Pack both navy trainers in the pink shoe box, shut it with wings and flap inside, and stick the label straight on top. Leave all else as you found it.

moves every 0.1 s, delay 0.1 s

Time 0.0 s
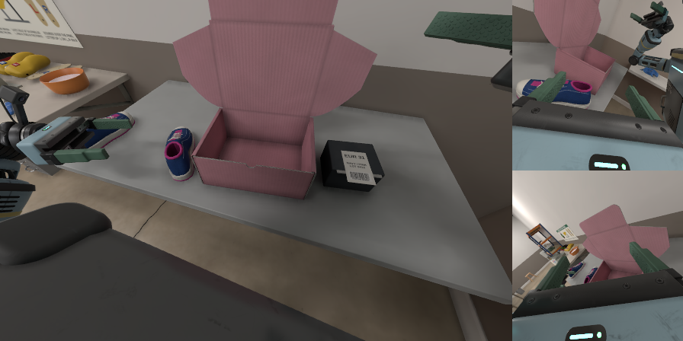C551 R537505306451506587583534545110e608565255 L428560322599508514515485402110e369589246

hold
B500503506
B500509521
B499516539
B498521549
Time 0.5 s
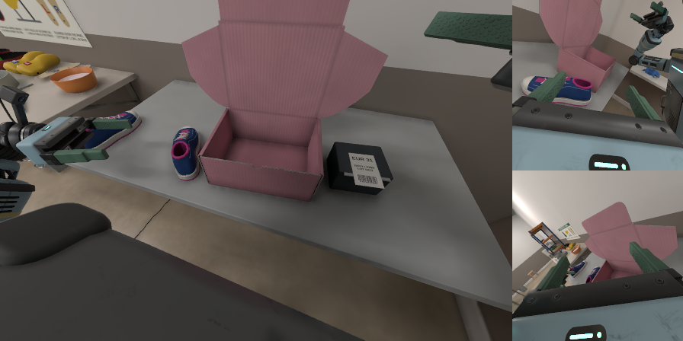C551 R537505306450506587583534545110e607565255 L428559322599508514515485402110e368589246

B498521548
B499516536
B500507518
hold
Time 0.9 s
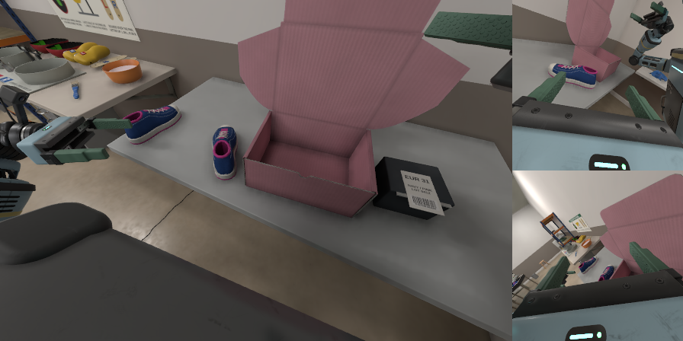C551 R538504306451506587583534545110e609565254 L428560322599508514515485402110e370589246

hold
hold
hold
hold
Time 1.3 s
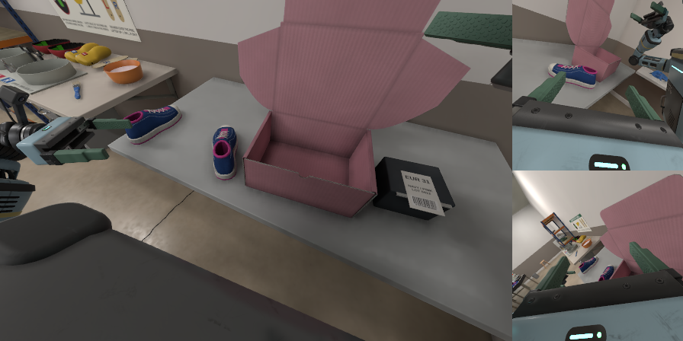C551 R537504306451506587583534545110e608565255 L428560322599508514515485402110e369589246

hold
R508505499498499497500 L508500509499499501474
R516510499495498494500 L517499519498498501500
R527517500492498491500 L527499529498497502500
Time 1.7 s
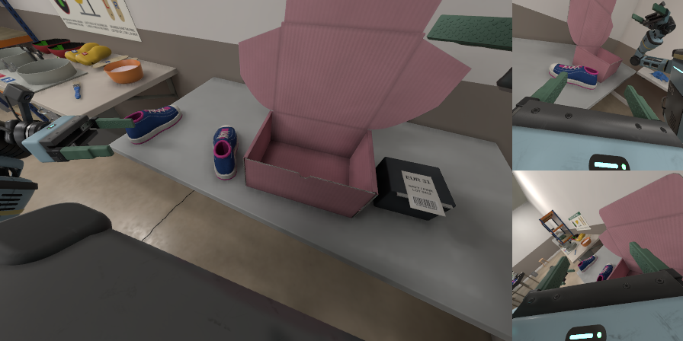C551 R541507306450511586584532545110e611565252 L432560326599509515516484403090e368588249

R533521500491498489500 L533499536497496502500
R537523498489497487500 L536498541497495503500
R537523497489496487500 L536498541497495503500
R535521497489496487500 L535499539496496502500
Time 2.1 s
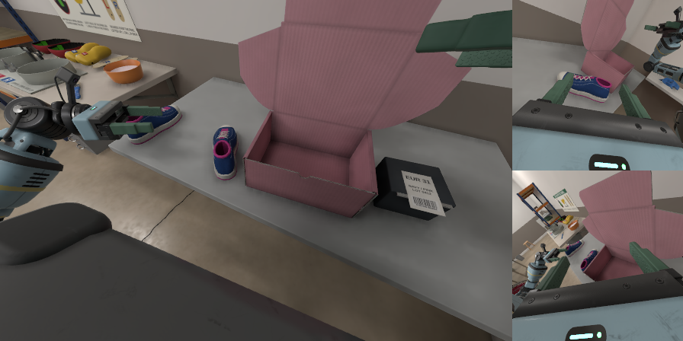C551 R556516305450533580587523544110e620563242 L447559342597514520522481404084e366578265

R534520498490497488500 L533499538496495502500
R532519498491497489500 L530499536497495502500e510484535
R531519498491497489500 L529499534497495502500e521501535
R531519498491498489500 L530499532497494503500e527509534
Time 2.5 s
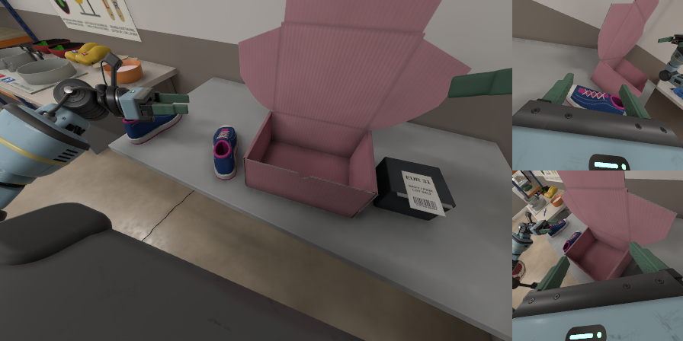C551 R572525304454554571588513546110e626560234 L462559360595518526530476407084e371572281

R534520498490498488500 L534500530495491505500e523501531
R537521497489497487500 L535501525493487507500
R538521497489497487500 L529501514493485508500
R536520497490497488500e508488487 L521501503493484508500
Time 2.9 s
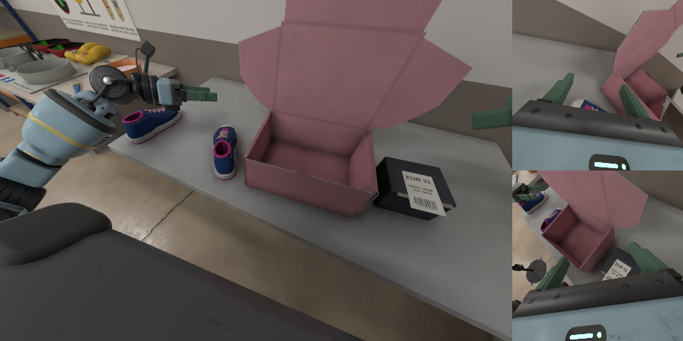C551 R587535303464572559587504549110e629557230 L475559368586531540549472417084e378569292

R529516497492498490500e509486485 L514502495493483507500
R520511498495498493500 L511502490493483507500
R509505499497499497500 L508503486493484508500
R502501500499500499500 L505502485493483508500
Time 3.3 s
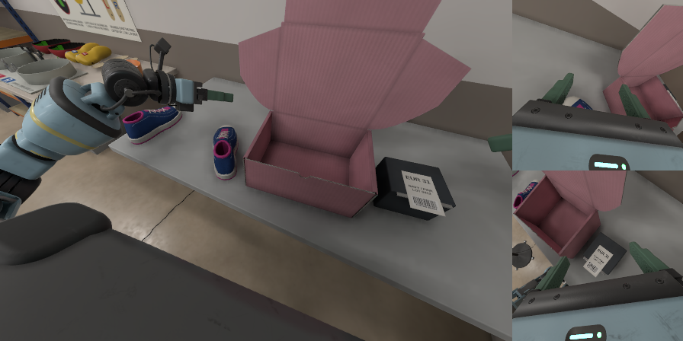C551 R594539302468579553586500551110e631553226 L479560364572543554568472432084e379564295

L503502484493483507500
R500500500 L502503482493484507500
L501503480493484508500
L501503478493483508500
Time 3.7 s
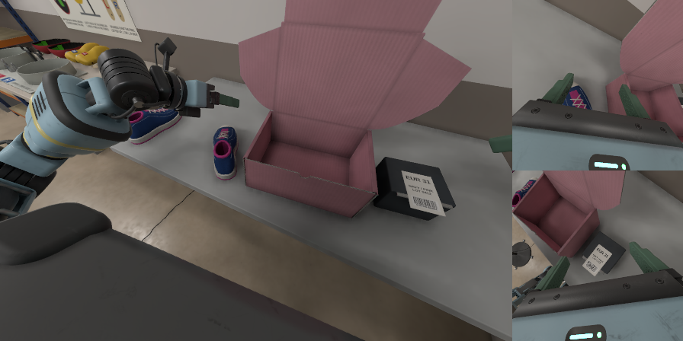C551 R594539302469579553586500551110e631553226 L480561356552556565585475454084e385564300

L500503478493483508500
L499503477493484508500
L499503476493484508500e532493521
L500503476493484508500e529483521
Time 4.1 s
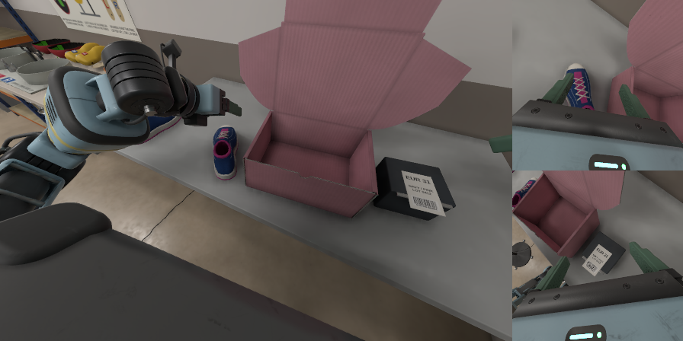C551 R594538302469579553586500551110e631553226 L480562345525568569597483482084e397563309

L500502476493484509500e528475520
L500502476493484508500e525465518
L500502478494486507500e515453514
L499501479494487507500e512445510
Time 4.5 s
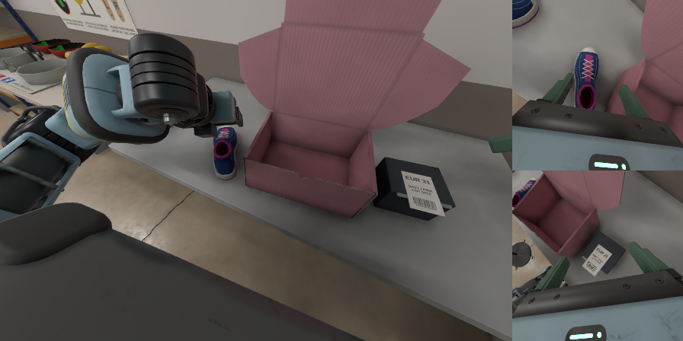C551 R594539302469579553586500551110e631553226 L480563336504575566600492503084e407548316

L499500481495488506500e514449506
L499501484496490504500e512459502
L499501490497493502500e507474501
L499500496498497501500
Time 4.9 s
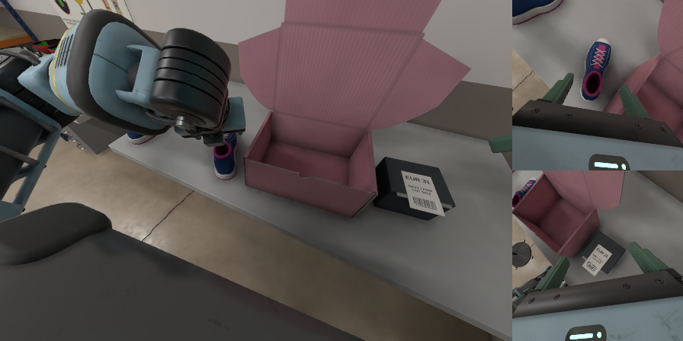C551 R594538302469579553586500551110e631553226 L479563329490578561598499518084e412530318

hold
hold
L501501501
L500508503498501500500e495498499
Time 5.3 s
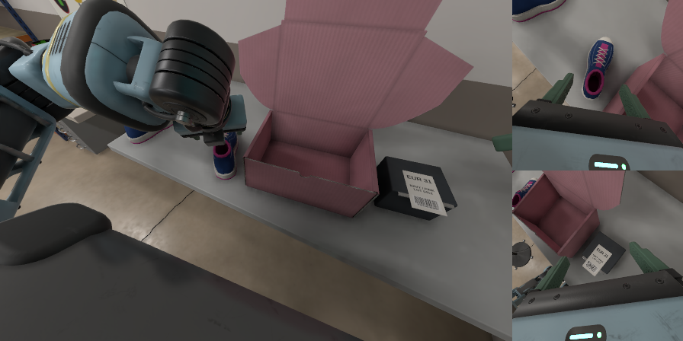C551 R594538302469579553586500551110e631553226 L479563329489579560598500518084e412530318

L499516506496501499500e490497496
L497525511494501499500e485498495
L496533515492502499500e485504495
L497533517494502499500
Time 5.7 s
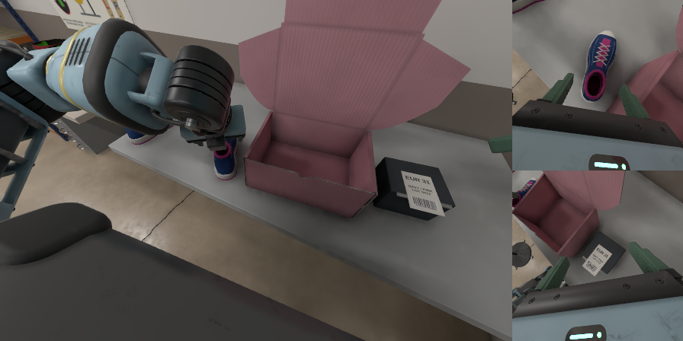C551 R594539302469579553586500551110e631553226 L478576335491585552599500516084e407530316

L497531516496501499500
L497527515
L498523514
L499517511
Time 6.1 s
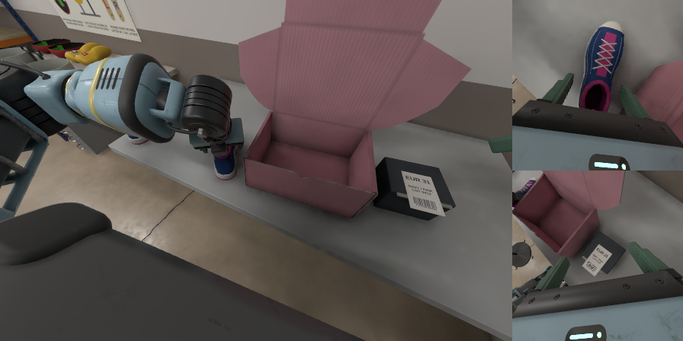C551 R594539302469579553586500551110e631553226 L477586340492586550599500515084e404537316

L499513508
L499507504
hold
hold
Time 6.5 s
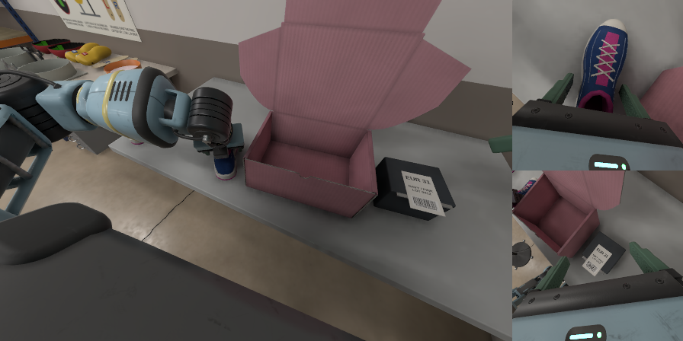C551 R594539302469579553586500551110e631553226 L477590342492586551599500515084e404539316

hold
L500500500500500500460
L500500500500500500460
L500500500500500500460
L500500500500500500472
hold
